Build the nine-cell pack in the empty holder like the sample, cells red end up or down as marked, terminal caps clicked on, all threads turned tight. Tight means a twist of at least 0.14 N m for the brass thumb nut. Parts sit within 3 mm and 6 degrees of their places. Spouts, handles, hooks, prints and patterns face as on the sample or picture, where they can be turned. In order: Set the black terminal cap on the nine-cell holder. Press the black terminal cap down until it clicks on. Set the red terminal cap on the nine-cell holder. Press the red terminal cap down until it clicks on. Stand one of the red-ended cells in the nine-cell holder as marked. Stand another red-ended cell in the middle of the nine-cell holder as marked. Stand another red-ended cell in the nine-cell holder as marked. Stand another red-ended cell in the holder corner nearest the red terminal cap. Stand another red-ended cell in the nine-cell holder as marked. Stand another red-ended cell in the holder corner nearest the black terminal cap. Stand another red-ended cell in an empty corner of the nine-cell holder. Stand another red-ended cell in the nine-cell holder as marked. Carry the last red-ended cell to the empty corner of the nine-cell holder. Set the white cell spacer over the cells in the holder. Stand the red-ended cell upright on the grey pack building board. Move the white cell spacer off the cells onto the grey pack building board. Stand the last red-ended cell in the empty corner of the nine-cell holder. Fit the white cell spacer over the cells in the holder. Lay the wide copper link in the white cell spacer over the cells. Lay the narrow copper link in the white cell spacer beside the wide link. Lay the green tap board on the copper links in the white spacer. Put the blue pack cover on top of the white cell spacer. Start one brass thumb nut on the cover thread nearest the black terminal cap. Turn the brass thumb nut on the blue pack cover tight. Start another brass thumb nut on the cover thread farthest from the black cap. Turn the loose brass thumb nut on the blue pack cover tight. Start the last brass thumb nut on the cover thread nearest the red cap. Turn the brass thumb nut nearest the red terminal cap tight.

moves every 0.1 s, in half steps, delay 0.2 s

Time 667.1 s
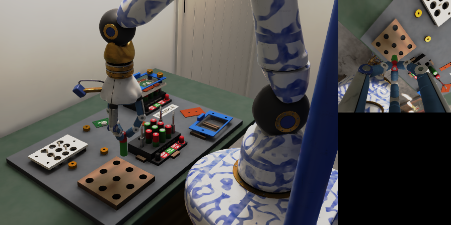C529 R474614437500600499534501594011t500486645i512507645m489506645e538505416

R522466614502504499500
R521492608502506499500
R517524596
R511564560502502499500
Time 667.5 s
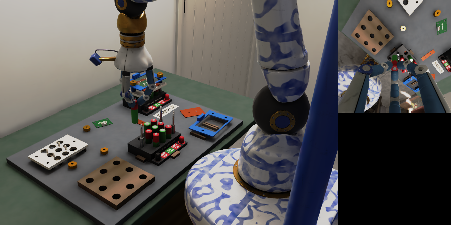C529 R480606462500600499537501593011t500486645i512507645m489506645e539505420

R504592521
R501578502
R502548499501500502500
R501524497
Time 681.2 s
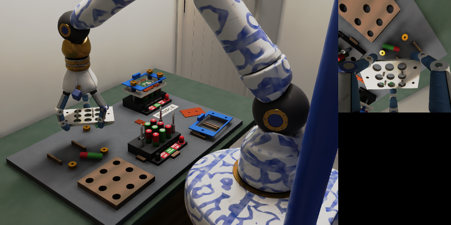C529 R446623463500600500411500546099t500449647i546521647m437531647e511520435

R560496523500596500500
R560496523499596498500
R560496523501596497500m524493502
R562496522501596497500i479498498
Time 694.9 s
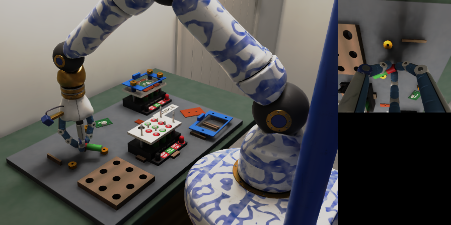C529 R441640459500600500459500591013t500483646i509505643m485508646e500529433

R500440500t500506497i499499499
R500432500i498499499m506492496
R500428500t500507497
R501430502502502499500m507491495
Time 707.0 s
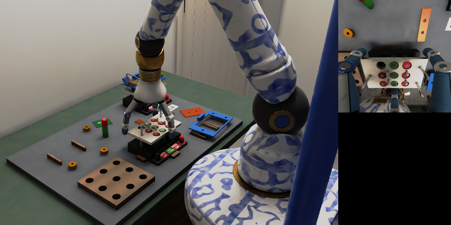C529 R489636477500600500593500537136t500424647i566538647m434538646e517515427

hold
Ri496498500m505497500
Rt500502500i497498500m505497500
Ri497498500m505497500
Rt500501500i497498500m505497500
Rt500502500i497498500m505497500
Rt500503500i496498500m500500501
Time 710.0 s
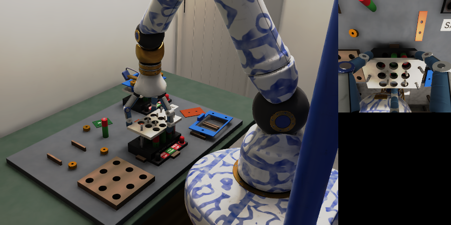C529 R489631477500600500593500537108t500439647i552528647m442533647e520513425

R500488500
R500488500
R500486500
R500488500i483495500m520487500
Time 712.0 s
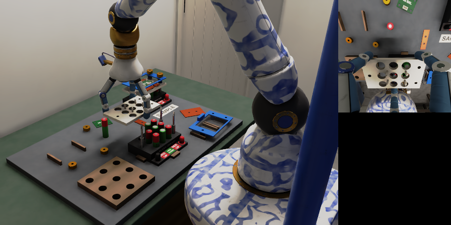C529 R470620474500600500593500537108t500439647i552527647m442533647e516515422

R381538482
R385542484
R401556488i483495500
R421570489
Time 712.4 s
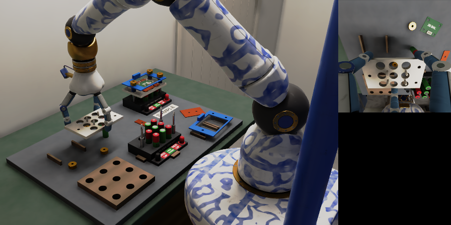C529 R441630470501600500593499537108t500439647i552527647m442533647e494533423

R453560495
R483540499
R498522501
R500514500
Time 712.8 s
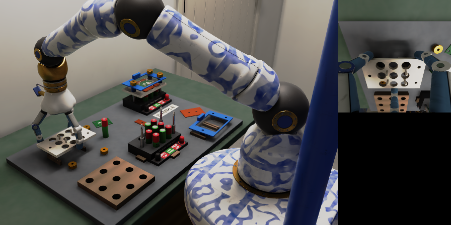C529 R427642468501600500593499537107t500439647i552527647m442533647e486544424

hold
R500502500i483496499m521487500
hold
hold
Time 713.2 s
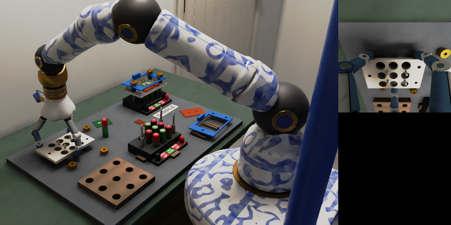C529 R426645468500600500593500537107t500439647i552527647m442533647e485546425

hold
R500502500
R500506500
R501510502
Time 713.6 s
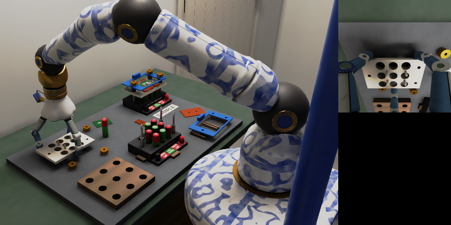C529 R426645468500600500593500537107t500439647i551527647m442532646e485546425

R501510502
hold
R500498500
hold
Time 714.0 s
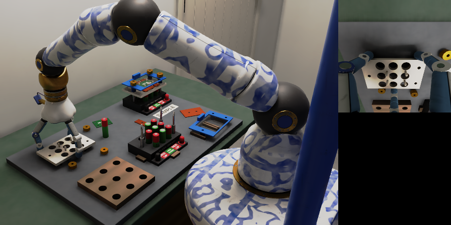C529 R426647468500600500593500537107t500439647i551527647m441532646e485546425

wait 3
Ri484497500
R500500500t500507500i489497500m515491501
Rt500502500i497499500m504497501
Rt500499500i501500500m499500500
Rt500499500m499501500
Rt500498500i502501500m499501500
Rt500498500m499501500
Rt500493500i507505500m496503500
Rt500491500i510507500m494505500
Ri509507500m496504501
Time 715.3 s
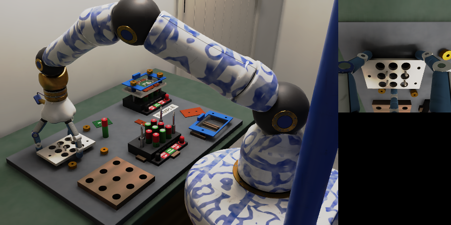C529 R426647468500600500593500537114t500436647i553528647m438534646e485546425

Rm500501501
Rm503499501
hold
R500498500m502499500
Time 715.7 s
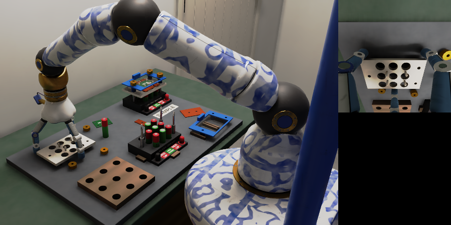C529 R426647468500600500593500537131t500428647i563535647m434538647e485546425

hold
R500494500
R500480500
R502466499
R502466499
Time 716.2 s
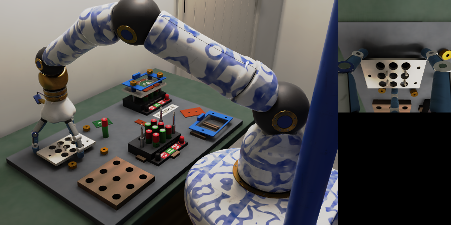C529 R426646468500600500593500537129t500427647i563536647m437537647e485545425

R500472500
R500482500
R500490500
hold
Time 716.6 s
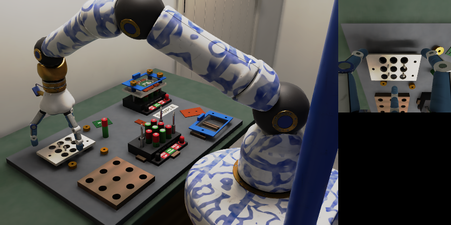C529 R426639468500600500593500537129t500427647i563536647m437537647e487543424

hold
R504498502i501501500
R518492512t500506500i496498500m504497500
R535486525t500511500i491495500m509495500
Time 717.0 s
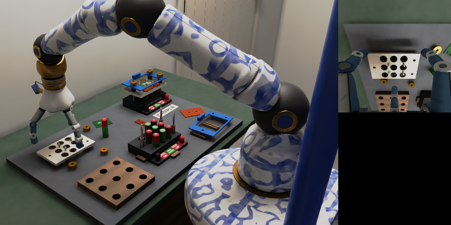C529 R426639468500600500593500537129t500427647i563536647m437537647e487542424

R561478539t500511500m509495500
R581470550t500508500i491495500m509495500
R588468557t500505500i491495500m509495500
R583470553t500504500i491495500m510495500
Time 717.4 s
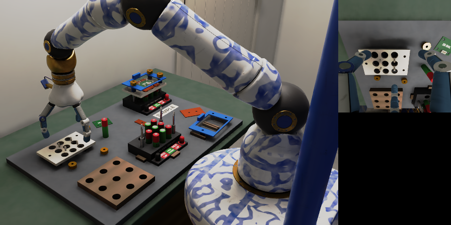C529 R434636473500600500593500537113t500437647i556532647m444532647e491537426

R560478540t500505500i491495500m510495500
R535486525t500506500i491495500m510494500
R518494512t500508500i490495500m510494500
R510496505t500508500i490495500m510494500
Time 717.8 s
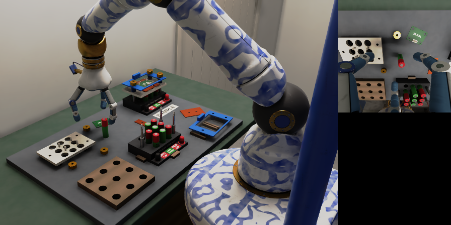C529 R452629485499600500593501537091t500443647i545526647m455526647e500528431

R507496503t500508500i489494500m510494500
Rt500509500i489494500m511494500
R501500502t500512500i489493500m511493500
Rt500512500i488493500m511493500
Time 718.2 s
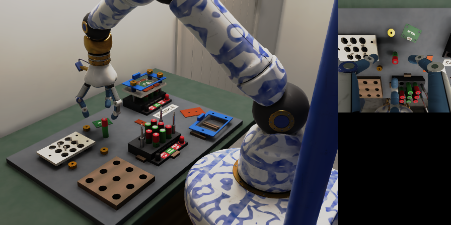C529 R454629486500600500593500537067t500453647i534520647m467519647e501528431

Rt500513500i493496500m505497500
Rt500513499i494497499m506497499
Rt500510500i498499499m502499499
Rt500503498i492495497m508495497
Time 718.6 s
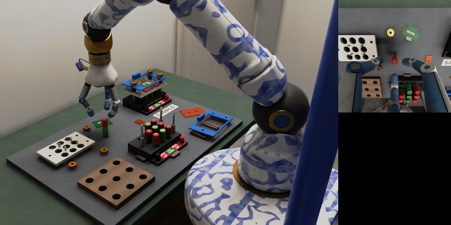C529 R454629486500600500593500537042t500466647i523513647m477513647e501528431

Rt500501500i498499500m502499500
Rt500501500i499499500m501500500
Rt500507499i495497498m504498498
R500502500t500501501i501501501m499500501
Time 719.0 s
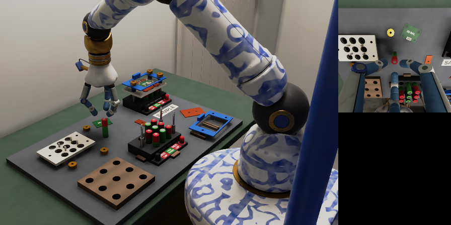C529 R454629486500600500593500537029t500474646i518510646m482510645e501528431

R498518501t500501500i499499500m501499500
R498532501500502500500t500504499i495497498m506496498
R500532500t500501500i502501500m498501500
R500524500i503502501m497502501
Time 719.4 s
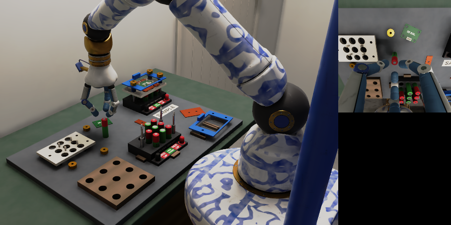C529 R454631486500600500593500537026t500477646i517510646m482510646e499529432

R500512500m495503502
hold
hold
Ri499500500
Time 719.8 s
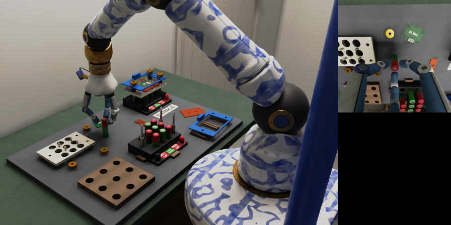C529 R454636486500600500593500536028t500478646i519511647m481511646e498531432

Rt500504500i496497500m504498500
hold
Rt500504500i496497500m504498500
Rt500504500i495498500m504498500
Rt500504500i496498500m504498500
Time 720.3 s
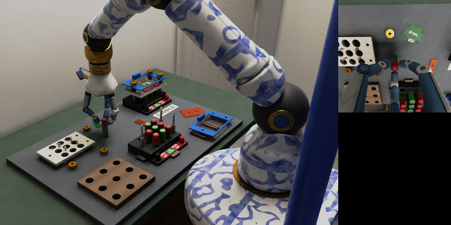C529 R454636486500600500593500536020t500482646i516509647m484509646e498531432

Rt500502500i499500500m502499500
Rt500506497i490494495m510494495
Rt500513492i481489487m519489487
R501496502t500517490i476486483m523487484
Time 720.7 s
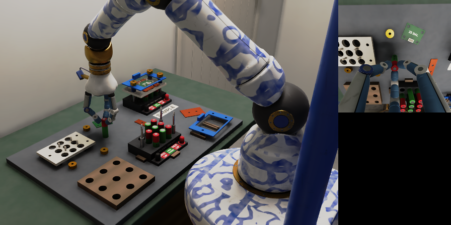C529 R454636486500600500593500536016t500484647i514508647m486508647e498531432

R501490502i477488484
R502476499t500520488i474486480m526486481
R503460498500498500500t500521487i472485477m528485478
R525450486500480500500t500522487i471484477
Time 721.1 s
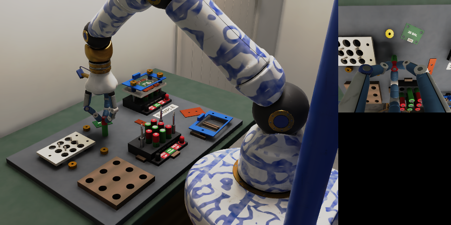C529 R454634486500600500593500536011t500486645i512506646m488507645e498530432

R558446472500452500500i471484477m529484477
R585446459500432500500t500523486i470484476m530484476
R598454453499422498500
R592478454499424498500
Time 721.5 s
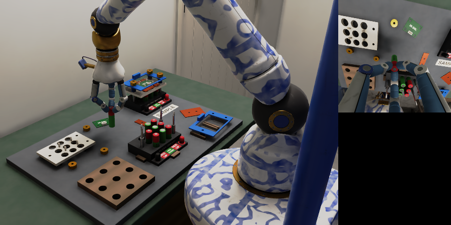C529 R465622481499600500578500563011t500487645i512506645m488507645e512518428

R577508461499436498500
R551526476499458498500
R522532490499482498500
R506526498
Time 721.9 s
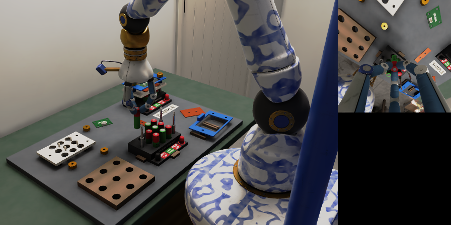C529 R480621473499600500543500590011t500487645i512506645m488507645e525510425

R500516500
R500508500
R500506500
hold
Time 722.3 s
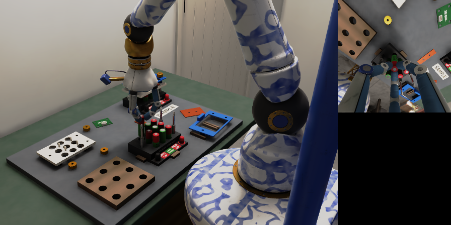C529 R482626473500600500540500592011t500487645i512506645m488507645e525511426

hold
hold
R499502498502500499500
R497506499502500496500
R497510499502500496500
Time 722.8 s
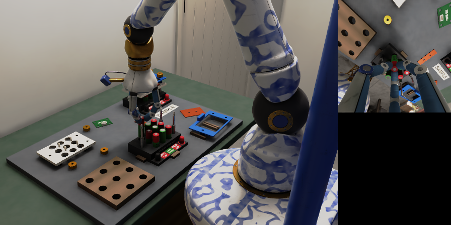C529 R482627472500600500540500592011t500487645i512506645m488507645e524511426

R499510498
R501510497502500499500
R500510500
R500512500
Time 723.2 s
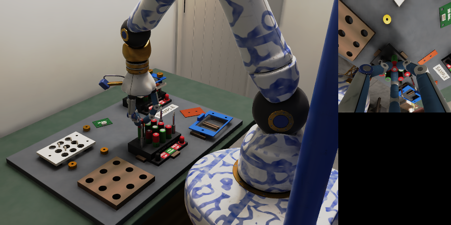C529 R482629472502600502540498592011t500487645i512506645m488507645e522512426

R500512500
R500510500
R500510500
R501510502
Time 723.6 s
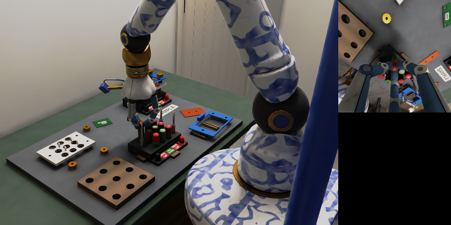C529 R482631472502600502540497592011t500487645i511506645m488507645e520513427

R500510500
R500510500
R500510500
R500508500
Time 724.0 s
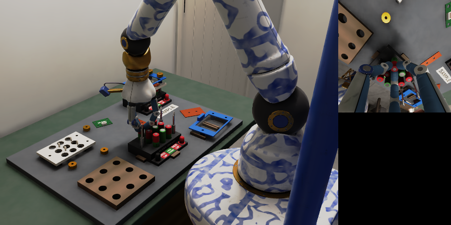C529 R482634472502600502540497592011t500487645i512506645m488507645e519514428

R500506500
hold
R500500500
hold
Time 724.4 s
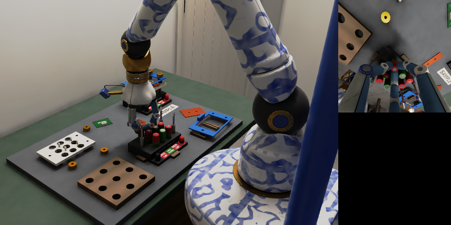C529 R482635472502600502540497592011t500487645i511506645m488507645e518514428

hold
Rt500522486m531484475
R500500500
hold
Rt500517490i476487483m525488483
Rt500506497i491495495m509495495
Rt500499500i501500500m499500500
Rt500499500
Rt500498500i501501500m499501500
Ri501501500
hold
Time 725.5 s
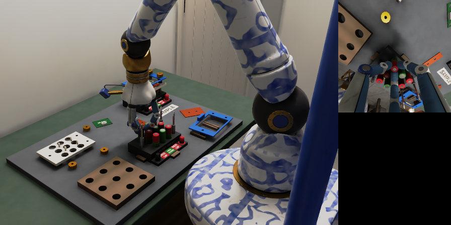C529 R482635472502600502540497592015t500485645i513507646m486508646e518514428

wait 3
R500498500m500500499
R500496500
R500492500
R500478500
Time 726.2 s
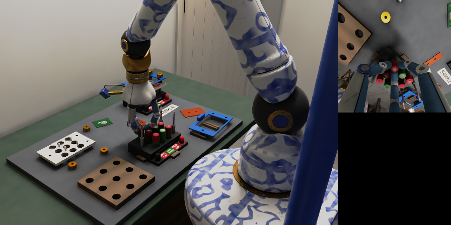C529 R482635472502600502540497592017t500484645i514508646m485508646e518514428

R497462499500502500500
R472456497500512500500t500499500i502501500m499501501
R442464495500524500500t500498501m498501501
R413488495500534500500t500497501i503502500
